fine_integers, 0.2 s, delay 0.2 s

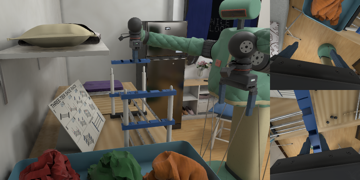R 685 -140 361, 0 0 -100, -4 -100 0, 29. L 529 562 306, 0 0 -100, 13 -99 0, 110. Base. Camera 1061 1151 590, -27 -92 -30, -96 28 -1
68487,-13995,36073,-31403,698,-18,2940,52898,56203,30562,31349,1968,-15,11000,0,0,0

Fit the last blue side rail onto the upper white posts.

70811,-11727,34108,-31401,707,-106,38,52933,56273,30497,31339,1969,-19,11000,-1,0,1
